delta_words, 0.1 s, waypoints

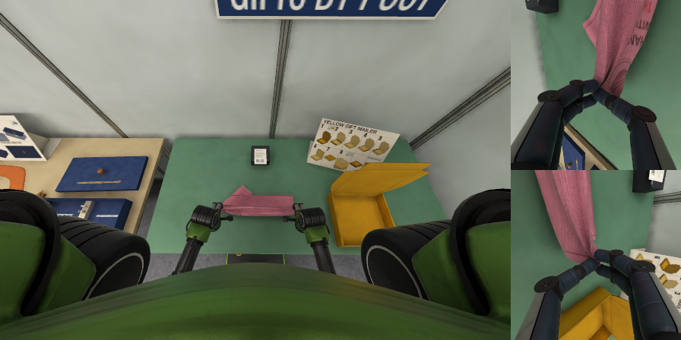R 203 835 225, 1 76 65, 0 -65 76, 0, tips 0 -7 142, 12 7 144, -12 7 144. L -180 835 230, 1 76 65, -1 65 -76, 0, tips 0 5 142, 12 -5 144, -12 -5 144. Base. Head 0 62. Camera 993, 0 88 47, 100 0 0

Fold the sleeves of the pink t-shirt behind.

R down 33 near 31 tipaway 1t500517491i500486493m500487494 L left 1 down 33 near 31 tipaway 0t500484491i500513493m500514493 B500500500 E503500
